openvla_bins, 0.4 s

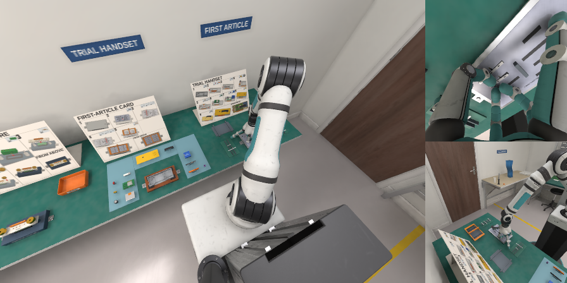R 247 -21 996, 5 58 81, 27 78 -57, 11, tips 0 -13 132, 110 -36 131, 9 11 133, -8 11 133, -111 -36 131. Base. Camera 817, 0 -57 -82

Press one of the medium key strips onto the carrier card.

128 126 127 128 128 128 19 128 128 128 128 128 128 128 128 128 128 128 128 128 128 128 128 128 128
